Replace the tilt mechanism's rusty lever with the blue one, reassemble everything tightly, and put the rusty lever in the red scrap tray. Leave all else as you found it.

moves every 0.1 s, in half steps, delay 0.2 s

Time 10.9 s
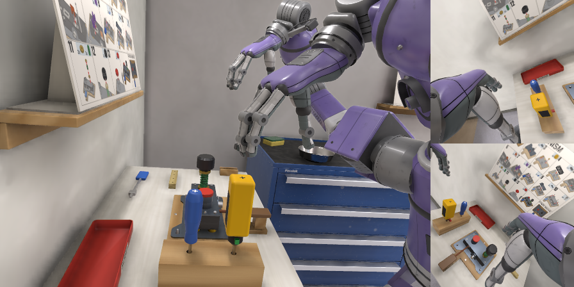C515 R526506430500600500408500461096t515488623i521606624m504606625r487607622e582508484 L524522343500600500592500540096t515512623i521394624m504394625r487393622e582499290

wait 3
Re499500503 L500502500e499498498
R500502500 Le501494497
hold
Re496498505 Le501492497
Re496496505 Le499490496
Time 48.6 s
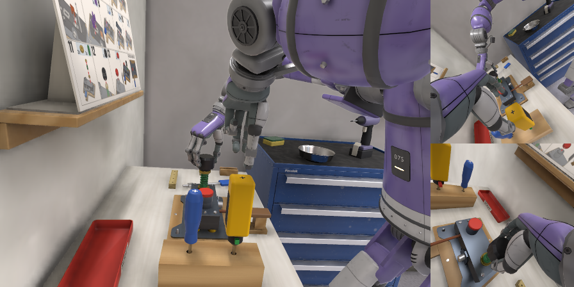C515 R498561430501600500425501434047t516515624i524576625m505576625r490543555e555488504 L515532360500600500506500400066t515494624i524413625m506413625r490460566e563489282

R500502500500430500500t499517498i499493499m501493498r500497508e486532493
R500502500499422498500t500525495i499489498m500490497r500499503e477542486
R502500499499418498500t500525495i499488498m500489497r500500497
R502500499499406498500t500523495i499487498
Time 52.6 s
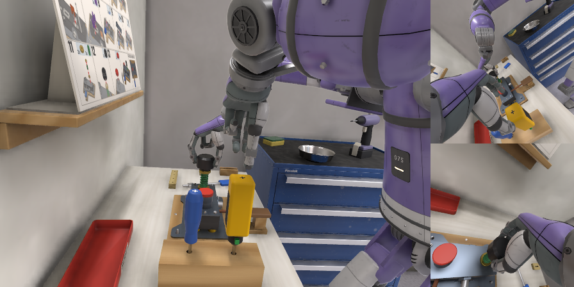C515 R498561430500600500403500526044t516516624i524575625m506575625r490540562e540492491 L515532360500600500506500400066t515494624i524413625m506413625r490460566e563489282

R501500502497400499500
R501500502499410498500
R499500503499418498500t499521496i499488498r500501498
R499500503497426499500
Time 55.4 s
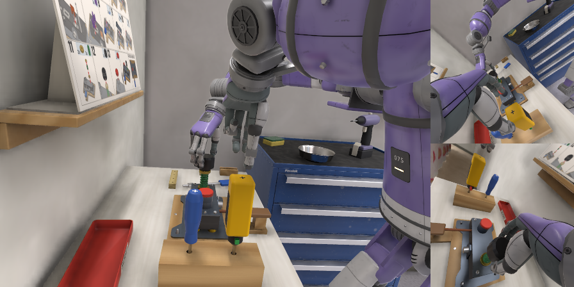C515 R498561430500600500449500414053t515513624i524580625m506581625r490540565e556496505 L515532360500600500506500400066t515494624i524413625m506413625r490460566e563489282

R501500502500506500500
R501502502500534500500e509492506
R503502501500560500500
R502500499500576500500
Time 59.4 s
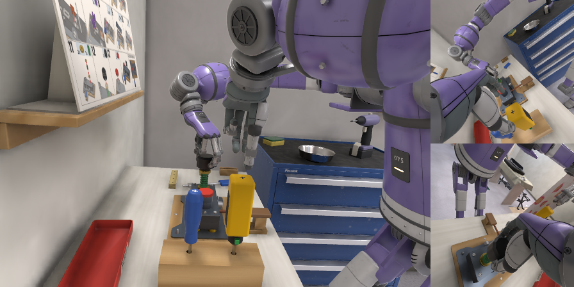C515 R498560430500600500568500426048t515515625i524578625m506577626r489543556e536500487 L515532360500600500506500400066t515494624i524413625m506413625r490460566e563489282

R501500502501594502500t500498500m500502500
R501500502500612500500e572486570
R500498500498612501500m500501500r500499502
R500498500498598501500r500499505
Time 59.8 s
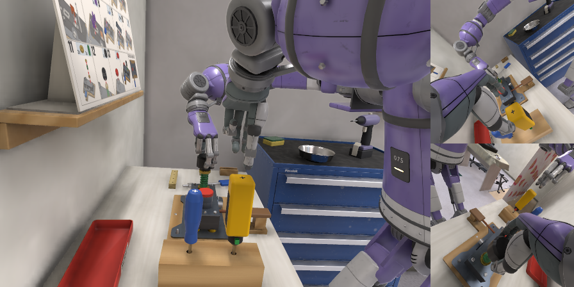C515 R498561430500600501525501403052t515513625i524580625m506580626r489543556e543500494 L515532360500600500506500400066t515494624i524413625m506413625r490460566e563489282

R500500500498588501500
R500500500498582501500r501499505
R500498500497580499500t500501500r501499505
R502500499499578498500
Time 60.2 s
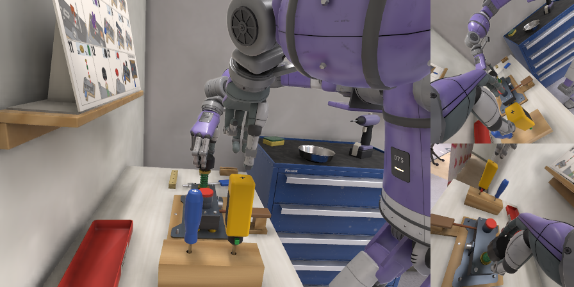C515 R498561430500600501457501410053t515513625i524580625m506580626r489542560e555497504 L515532360500600500506500400066t515494624i524413625m506413625r490460566e563489282

R499500498500580500500r500499503
R497500499501584502500
R498498501499592503500
R498498501498600501500e450508463
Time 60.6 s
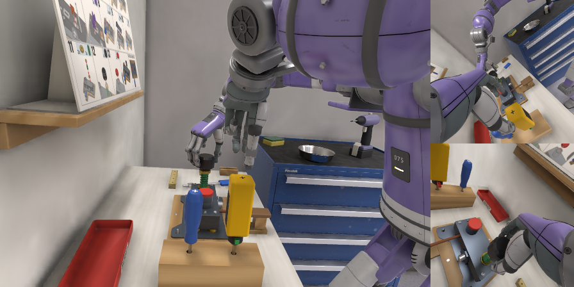C515 R498561430501600500415501447052t515513625i524580625m506580626r490540565e557497506 L515532360500600500506500400066t515494624i524413625m506413625r490460566e563489282

R497500499500608500500
R497500499502614499500e415510424
R498500501502614499500
R501500502502614499500e427512414
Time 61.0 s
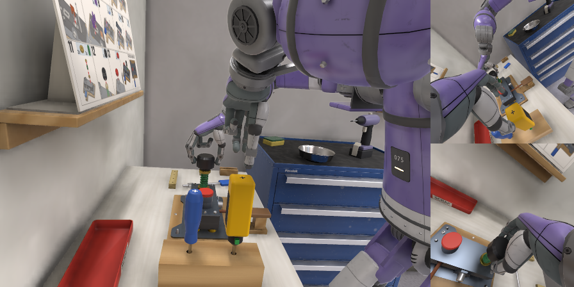C515 R498561430500600499402500518052t515513625i524580625m506580626r490540566e548499499 L515532360500600500506500400066t515494624i524413625m506413625r490460566e563489282

R502502499502610499500t501500500i500498500m500497500e434492414
R501500497503576501500i500495500m500494500e454478437
R500498500503536498500i500495500
R501500502501506497500t500502500i500499500m500499500e495484492
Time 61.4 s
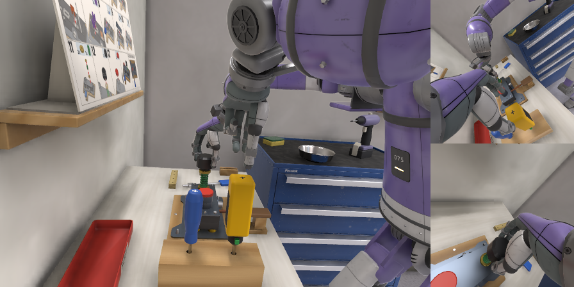C515 R498561430499600499442501582051t515513625i524579625m506579626r490540566e533500483 L515532360500600500506500400066t515494624i524413625m506413625r490460566e563489282

R501500502502488499500t501509499i499498500m500497499r500500499e501480502
R500500500500452500500t501517497i499494499m500493497r500500497
R500500500500412500500t501522496i499490498m499490497
R501500502500390500500r500500497
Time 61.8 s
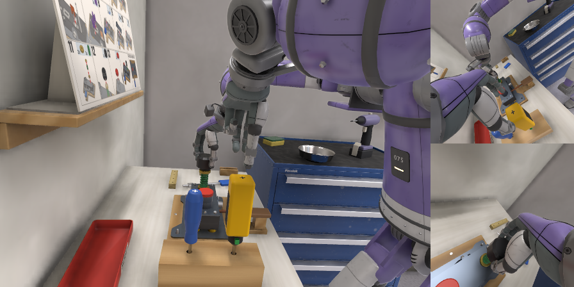C515 R498561430500600500443500582047t516515625i524576625m506576626r490540565e531496479 L515532360500600500506500400066t515494624i524413625m506413625r490460566e563489282

R499498503500386500500t500522496i499488498m500488497r500500497
R500498500500386500500
R500498500500390500500m500489497r500500497e579490570
R501498502498428501500
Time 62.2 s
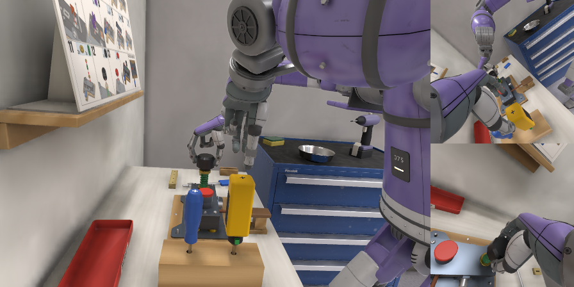C515 R498561430501600500402500519044t516516624i524575625m506575625r490540561e542495494 L515532360500600500506500400066t515494624i524413625m506413625r490460566e563489282

R499498503r500501497
R498498501498494501500
hold
Rt499522495r500501499
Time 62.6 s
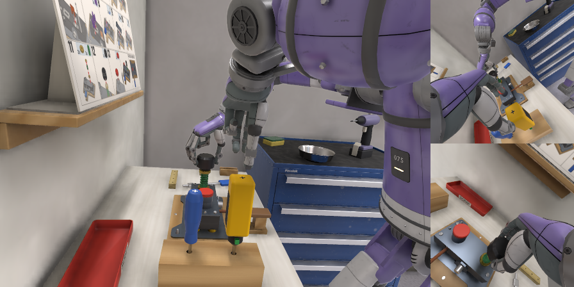C515 R498560430500600500403500476044t516516624i524576625m506575625r490541558e553494503 L515532359500600500506500400066t515494624i524413625m506413625r490460566e563489282

R498498501500498500500
R500500500501470497500
R501500502501436497500r500501499e525490517
R501500502499418498500
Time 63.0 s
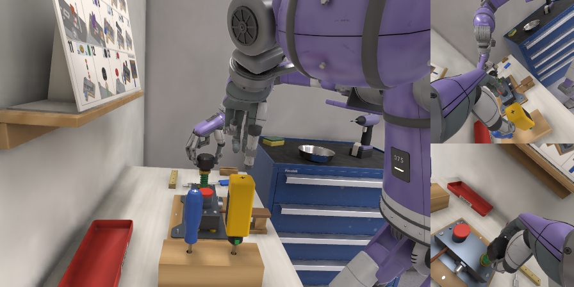C515 R498561430500600500404500473044t515516624i524576625m506575625r490542557e553494503 L515532360500600500506500400066t515494624i524413625m506413625r490460566e563489282

R501500502499420498500
R499498503500424500500
R499500503500426500500
R499500503500426500500
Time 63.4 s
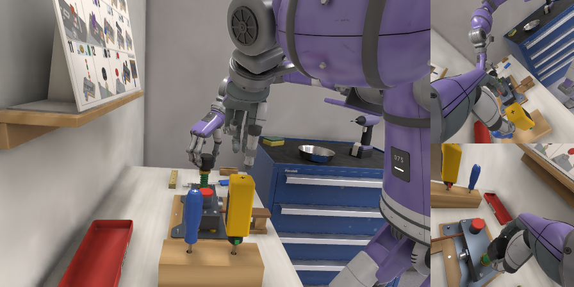C515 R498561430501600500432501427044t515517624i524576625m506575625r490543556e557492505 L515532360500600500506500400066t515494624i524413625m506413625r490460566e563489282

R498498501499424498500e471522481
R498498501499416498500
R500498500499400498500t499521496
R500498500500390500500
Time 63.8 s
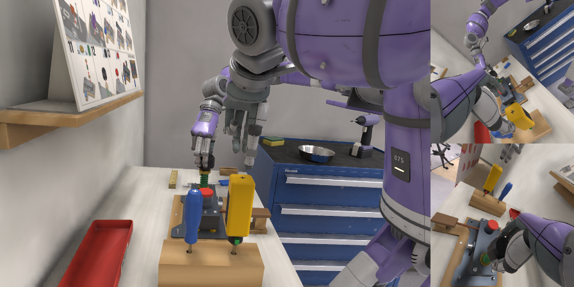C515 R498561430500600500480500402044t515517624i524576625m506576625r490543556e553494503 L515532360500600500506500400066t515494624i524413625m506413625r490460566e563489282

R500498500500384500500
R500498500499400498500t499513498i499493499m500493499
R500498500499440498500t500502500i500499500m500499500
Rt500499500i500501500m500501500
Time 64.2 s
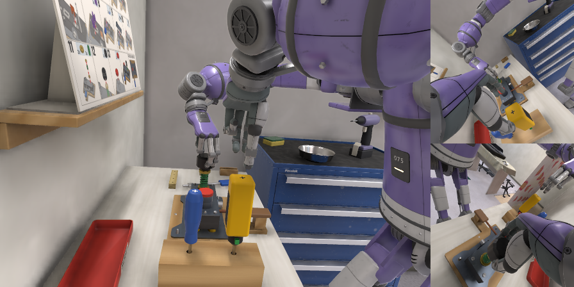C515 R498560430500600500554500416044t515517624i524576625m506576625r490543556e541498493 L515532360500600500506500400066t515494624i524413625m506413625r490460566e563489282

R500498500502502499500t500499500i500501500m500501500
R500500500502526499500t500498500i500502500m500502500
R500500500502564499500t500498500i500502500m500502500
R500500500500596500500t500498500i500502500e560488563
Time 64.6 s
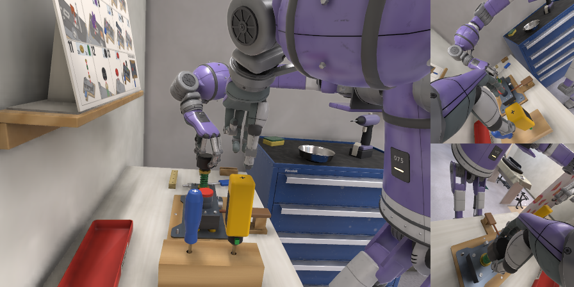C515 R498560430500600500564499423049t515515624i524578626m506578626r490543556e536499488 L515532360500600500506500400066t515494624i524413625m506413625r490460566e563489282

R501500502500612500500
R501498502500608500500m500501500r500498504
R502500499500598500500r500499505
R501500497498588501500r500499505
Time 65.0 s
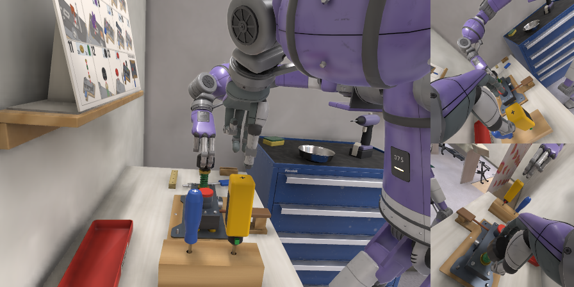C515 R498560430500600501501501400052t515513624i524580626m506579626r490543556e547498498 L515532360500600500506500400066t515494624i524413625m506413625r490460566e563489282

R500500500498582501500t500501500r500499505
R500500500500580500500r500499505
R500498500500580500500
R500500500500582500500r500500502
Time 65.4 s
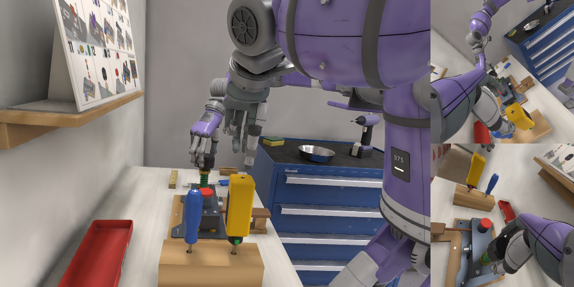C515 R498560430500600501443501418053t515513624i524580626m506580626r490541563e556496505 L515532360500600500506500400066t515494624i524413625m506413625r490460566e563489282

R498500501500588500500
R497500499498594501500e463502476
R497498499499602503500
R498498501501608502500
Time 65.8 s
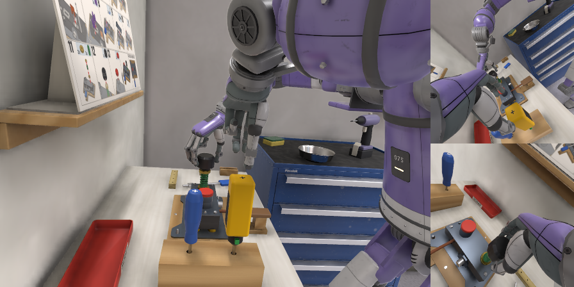C515 R498560430501600500406501465052t515513624i524580626m506580626r490540566e556497505 L515532360500600500506500400066t515494624i524413625m506413625r490460566e563489282

R500500500502614499500
R498502501502616499500e418512415
R500502500502614499500e426506408
R502500499503606498500i500496500m500496500e438488416
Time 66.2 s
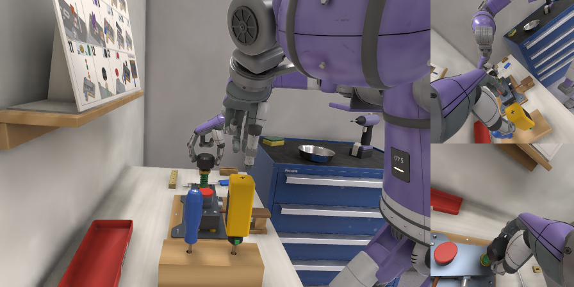C515 R498560430500600499409501541052t515513624i524580626m506580626r490540566e543499495 L515532360500600500506500400066t515494624i524413625m506413625r490460566e563489282

R502500499503566498500i500495500m500494500e461480444
R500498500502528499500i500495500
R501500502502502499500t501504500i500499500m500499499e496484493
R501500502502482499500t501513499i499496499m500495498r500500498e504480507
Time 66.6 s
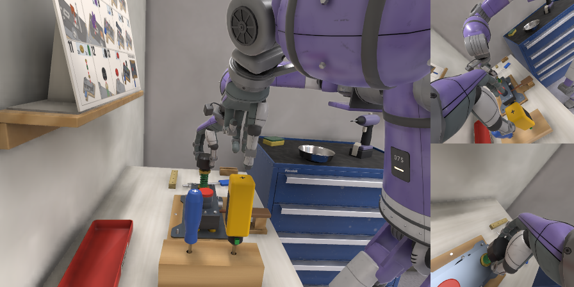C515 R498560430500600500449500586049t514513624i524577626m506577626r490540566e531498480 L515532359500600500506500400066t515494624i524413625m506413625r490460566e563489282

R500500500500442500500t502521496i499492498m500492497r500500497
R500500500499406498500t501522496i499490498m500491497
R499500503500388500500t501523495i499489498m500489497r500500497
R498500501500386500500i499488498r500500497
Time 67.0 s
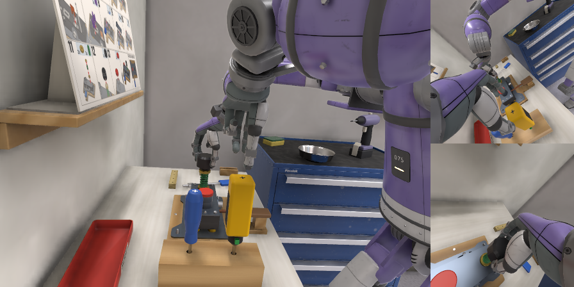C515 R498560430500600500428501570045t515516624i524576625m506576625r490540563e532495482 L515532359500600500506500400066t515494624i524413625m506413625r490460566e563489282

R500498500498384501500t500522496
R500498500498386501500r500500497e581494569
R500500500498398501500
R500500500499408498500
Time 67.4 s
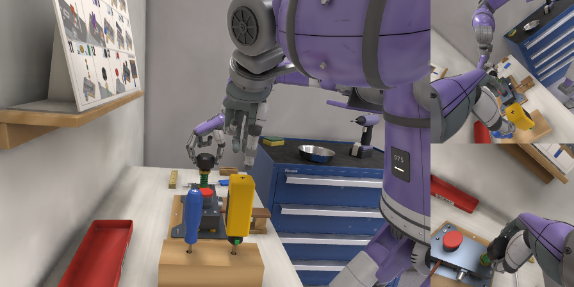C515 R498560430501600500400501494044t516516624i524576625m506575625r490540560e547494499 L515532360500600500506500400066t515494624i524413625m506413625r490460566e563489282

R500500500499414498500r500501498
R500500500497420499500
R500500500497426499500
R498500501498426501500t500522495r500501499
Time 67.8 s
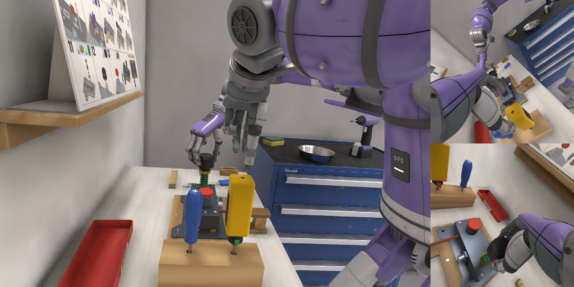C515 R498560430501600501424501435044t515516624i524576625m506575625r490541557e556493505 L515532360500600500506500400066t515494624i524413625m506413625r490460566e563489282

R498500501500424500500
R500498500500420500500e470524479
R500498500500412500500
R500500500498398501500
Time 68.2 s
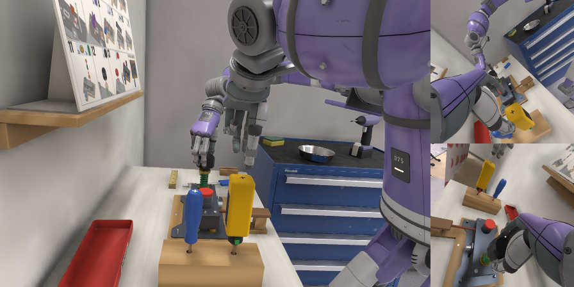C515 R498560430501600500468501405044t515517624i524576625m506575625r490542556e554493504 L515532360500600500506500400066t515494624i524413625m506413625r490460566e563489282

R500498500498390501500
R500498500500384500500
R500498500500408500500t500511499i499494499m500494499
R500498500500448500500t501500500i500499500m500499500
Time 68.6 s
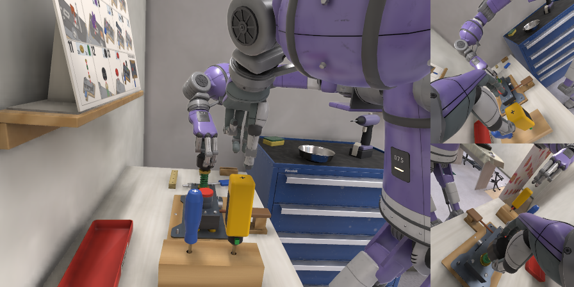C515 R498560430500600499539499408044t515517624i524576625m506576625r490542556e544499496 L515532360500600500506500400066t515494624i524413625m506413625r490460566e563489282

Rt500499500i500501500m500501500
R500498500503504501500t500499500i500502500m500502500
R500500500502534499500t499499500i500502500m500502500e516492521
R500500500500574500500t499498500i500503500m500503500
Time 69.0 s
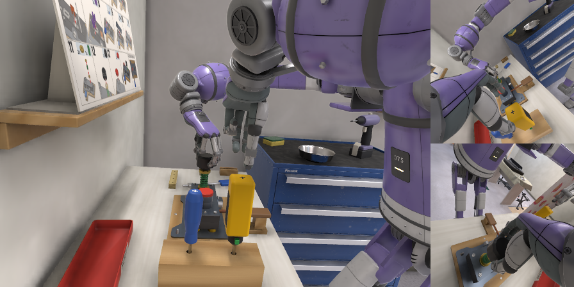C515 R498560430500600499567499426048t515514624i524577625m506577625r490542556e536500487 L515532360500600500506500400066t515494624i524413625m506413625r490460566e563489282

R501500502500602500500i500502500m500502500
R501500502500614500500r500499502e572486567
R501500502500610500500t501500500r500499505
R500500500500594500500r500498506
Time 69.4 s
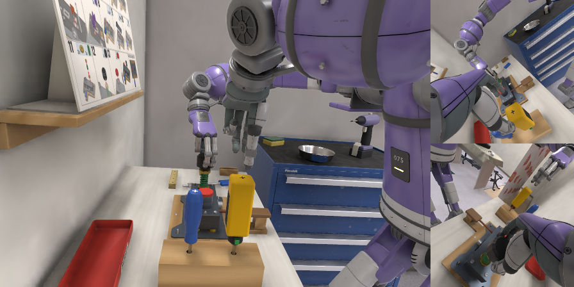C515 R498560430501600501518500402053t514513624i524580625m506580625r490542556e544499496 L515532360500600500506500400066t515494624i524413625m506413625r490460566e563489282

R500500500500582500500r500499506
R499498498498558501500r500499505
R502498499498528501500r500500503
Rr500500502
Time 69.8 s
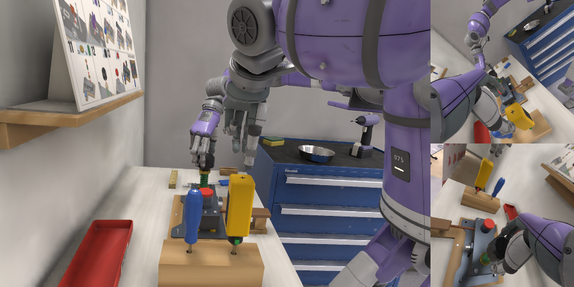C515 R497560430501600501454501411053t515513624i524580625m506580625r490540563e555496504 L515532360500600500506500400066t515494624i524413625m506413625r490460566e563489282

hold
hold
R500502500500522500500
R500502500500552500500
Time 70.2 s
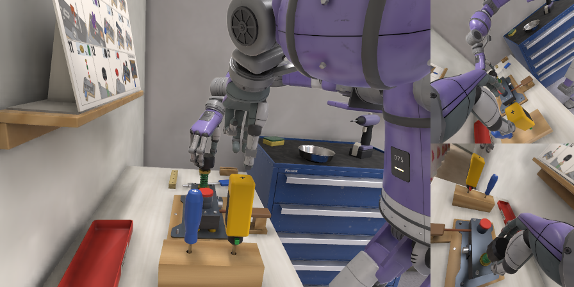C515 R498560430500600500448500414053t515513624i524580625m506580625r490540566e557496505 L515532360500600500506500400066t515494624i524413625m506413625r490460566e563489282

R502502499500570500500
R502500499500582500500
R499500498500588500500
R497498499498594501500
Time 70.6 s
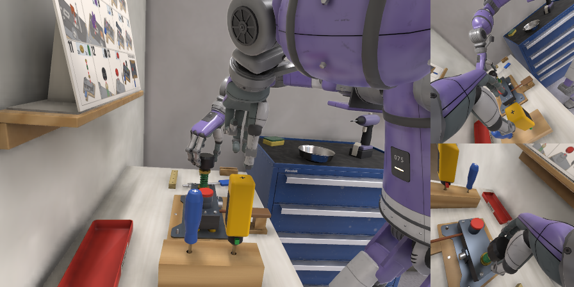C515 R498560430501600500421501439053t515513624i524580625m506580625r490540566e558496506 L515532360500600500506500400066t515494624i524413625m506413625r490460566e563489282

R497500499500604500500e438504457
R498500501500612500500
R498498501503614501500
R500500500503614501500
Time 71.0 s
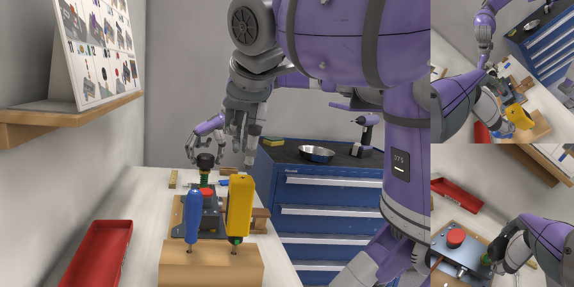C515 R498560430501600499400501506053t515513624i524580625m506580625r490540566e550498501 L515532360500600500506500400066t515494624i524413625m506413625r490460566e563489282

R502502499502614499500t500501500e429504413
R502500499502600499500t500505500i500495500m500495500e443480423
R500498500503558498500t500505500
Rt501500500i500495500m500495500e486482478
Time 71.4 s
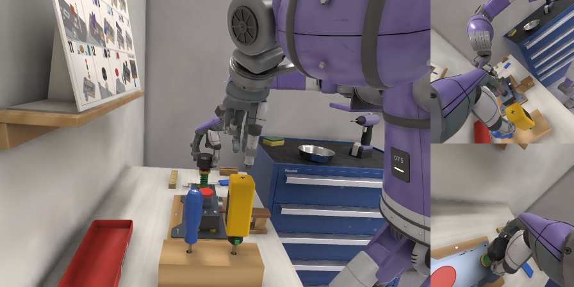C515 R498560430500600499435501576052t515513624i524580625m506580625r490540566e535501485 L515532360500600500506500400066t515494624i524413625m506413625r490460566e563489282

R500500500502498499500t501506500i499499500m500498499
R500500500500474500500t502515498i499495499m500494498r500500497e508482512
R500500500499434498500t502524495i499492498m500491497
R500500500499402498500t502522496r500500497
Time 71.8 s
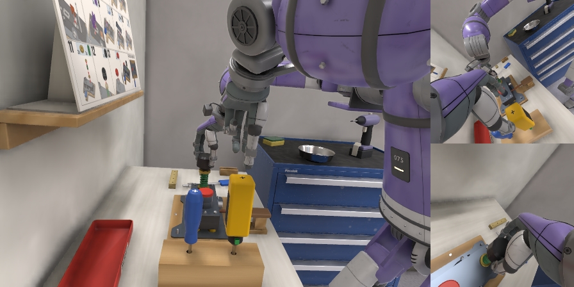C515 R498560430500600500446500584047t515515625i524576625m506576625r490540566e530497479 L515532360500600500506500400066t515494624i524413625m506413625r490460566e563489282

R498500501498388501500t501523495i499489498m500489497r500500497
R498500501498386501500r500500497
R500500500500388500500r500500497e581494576
R500498500500388500500
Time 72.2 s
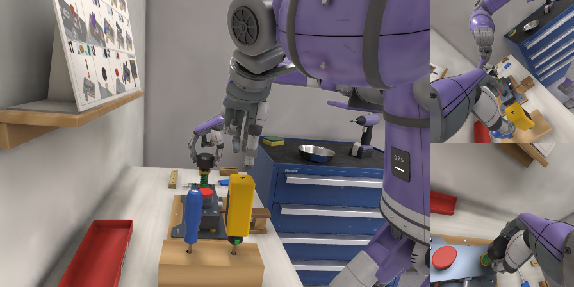C515 R498560430501600500405501531044t515517624i524575625m506576625r490540562e540495491 L515532360500600500506500400066t515494624i524413625m506413625r490460566e563489282

R500500500498400501500r500501497
R500500500498408501500
R500500500497414499500
R498500501497422499500t500522496r500501499e504486502
